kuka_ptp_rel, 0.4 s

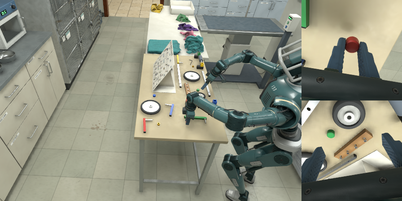R joints 94 15 -86 88 -106 88 -107, 535 -14 953, 35 0 -94, 2 100 1, 95. L joints 108 54 -118 86 -79 77 -121, 510 345 882, 1 0 -100, -50 87 0, 22. Torso joints 327. Base. Camera 244 1295 1882, 38 -65 -66, -85 -53 4

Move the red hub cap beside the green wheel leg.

L: PTP_REL {A1 2.53, A2 2.95, A3 0.56, A4 14.19, A5 -2.43, A6 0.73, A7 11.49}
L: GRIP(0.2)
